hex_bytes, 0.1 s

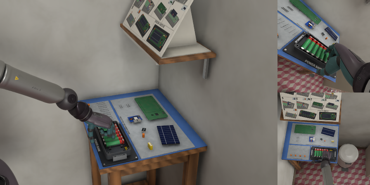R -136 729 1008, 4 100 2, 95 -4 32, 46, tips 15 5 125, 13 88 125, 6 43 74, -9 40 66, -21 39 59. Base. Camera 771, 0 47 89, 100 0 0

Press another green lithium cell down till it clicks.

80080679780080080083E800800800800800800800800800800800800800800800800800800
